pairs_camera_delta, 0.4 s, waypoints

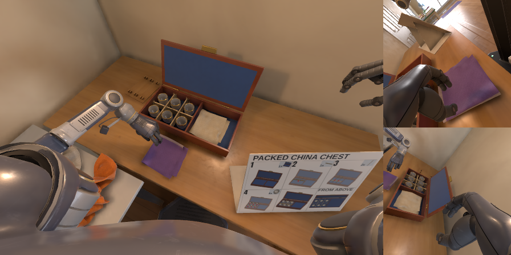R 417 -83 375, -18 35 92, -69 -71 13, 42, tips 15 18 125, 24 75 125, 6 75 125, -10 40 66, -21 39 60. L -179 61 683, 12 56 82, -90 -29 33, 36, tips 15 -21 125, 24 -72 125, 6 -73 126, -10 -40 66, -21 -39 60. Base. Head 9 59. Camera 1476, 0 -52 -86

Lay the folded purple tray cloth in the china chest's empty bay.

R: position x=+1 y=+0 z=+0 rotation rx=-0.3 ry=+0.1 rz=+0.0 grip=+1 thumb thumb_x=+0 thumb_y=+1 thumb_z=+0 index index_x=+0 index_y=+0 index_z=+0 middle middle_x=+0 middle_y=+0 middle_z=+0 little little_x=-1 little_y=+0 little_z=-1 | L: position x=-13 y=+11 z=+8 rotation rx=-0.2 ry=-0.2 rz=+0.0 grip=+1 thumb thumb_x=-1 thumb_y=+0 thumb_z=+0 index index_x=+0 index_y=+1 index_z=+0 middle middle_x=+0 middle_y=+0 middle_z=+0 ring ring_x=+0 ring_y=+0 ring_z=-1 little little_x=+0 little_y=+0 little_z=+0 | base forward=+0 left=+0 turn_left=+0.0
